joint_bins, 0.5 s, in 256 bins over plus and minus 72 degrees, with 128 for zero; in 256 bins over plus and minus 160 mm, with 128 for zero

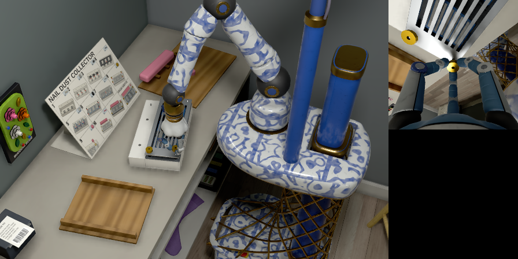R joints -11 27 25 132 -28 24 -138, 343 184 114, 1 1 -100, -96 -29 -1, 19, tips 0 -18 146, 15 8 146, -16 9 146. Torso joints 581. Base. Camera -212 1313 1462, 28 -65 -71, -92 -38 -1

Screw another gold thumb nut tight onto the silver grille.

125 131 125 128 125 125 131 8 128 128 128 128 128 128 128 128 128 128 128 128 128
